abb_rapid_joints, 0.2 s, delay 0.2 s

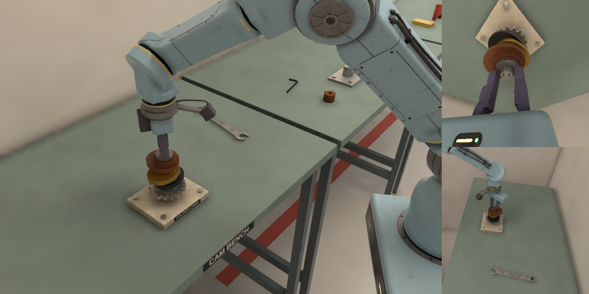R joints -16 40 -29 88 2 68 -62, 622 -17 149, -1 -1 -100, -44 90 0, 26. Torso joints 535. Camera 394 638 639, 14 -80 -58, -99 -17 0
MoveAbsJ [-16.3,40.1,-28.6,87.8,2.3,67.8,-62.4], vmax, fine, tool0;
g_MoveTo 26.0;
Set_torso [534.5];

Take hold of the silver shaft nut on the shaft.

MoveAbsJ [-6.2,36.9,-13.4,89.4,-8.1,64.3,-106.7], vmax, fine, tool0;
